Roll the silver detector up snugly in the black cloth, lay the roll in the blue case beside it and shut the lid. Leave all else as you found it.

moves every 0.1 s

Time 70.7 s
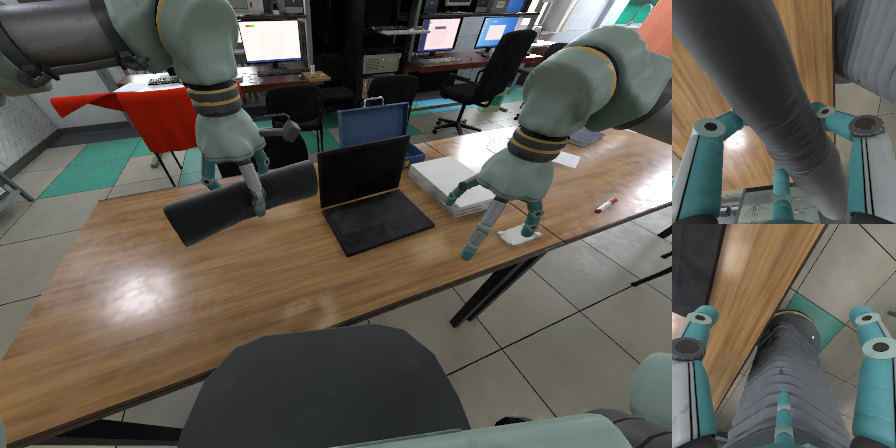C545 R568575324500600500537500407142t500418646i571541647m429541647e627533289 L461563329500600500561500421053t500538648i526481647m473480647e400512295 E494545

B497507500
B497508500
B497509500
B496510500
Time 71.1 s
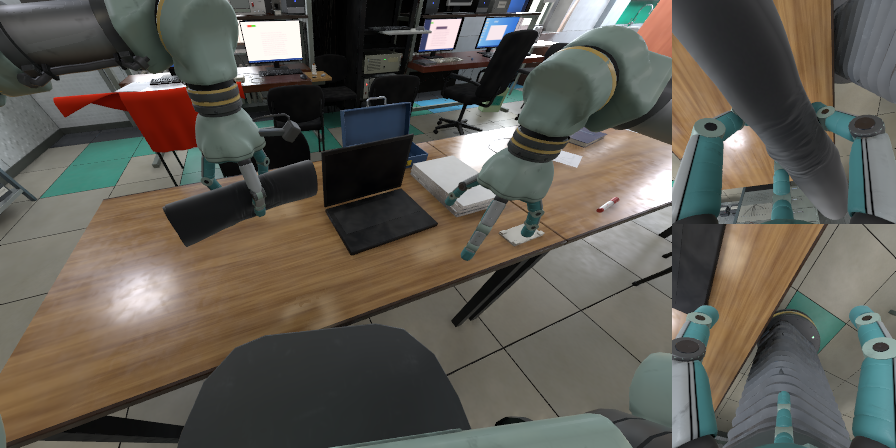C545 R568575324500600500537500407142t500418646i571541647m429541647e627533289 L461563329500600500561500421053t500538648i526481647m473480647e400512295 E494545

B496510500
B496510501
B496510500
B496510500
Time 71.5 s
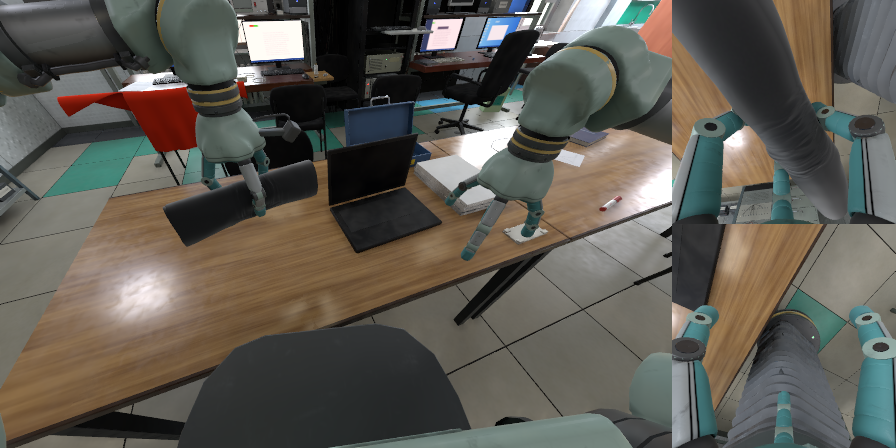C545 R569575324500600500537500407142t500418646i571541647m429541647e627533289 L461563329500600500561500421053t500538648i526481647m473480647e400512295 E494545

B496510500
B496510500
B496510500
B497509500
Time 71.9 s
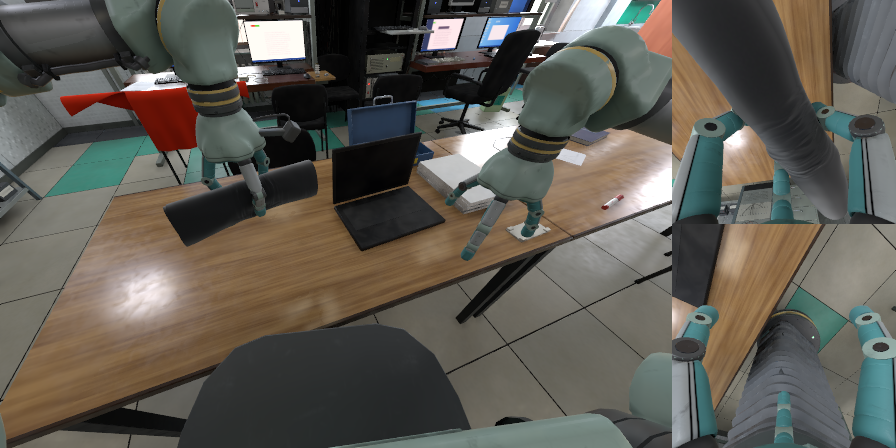C545 R569575324500600500537500407142t500418646i571541647m429541647e627533289 L461563329500600500561500421053t500538648i526481647m473480647e400512295 E494545

B497509500
B497508500
B497507500
B498505500
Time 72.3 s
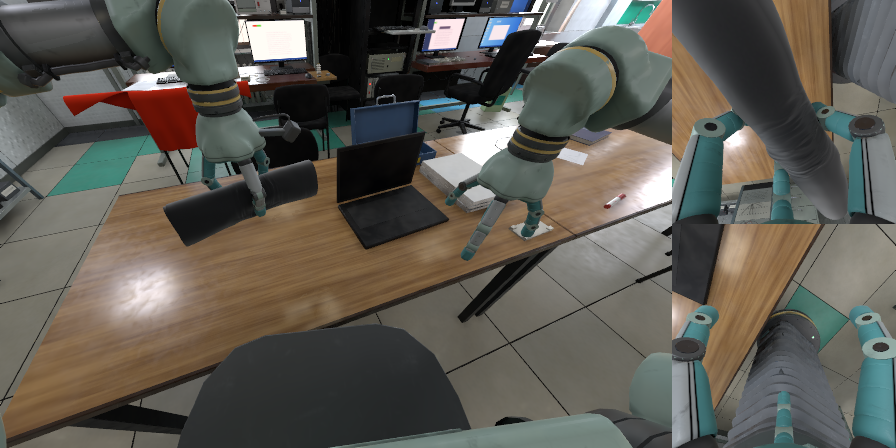C545 R569575324500600500537500407142t500418646i571541647m429541647e628533289 L461563329500600500561500421053t500538648i526481647m473480647e401512295 E494545

B498504500
B499503500
hold
hold
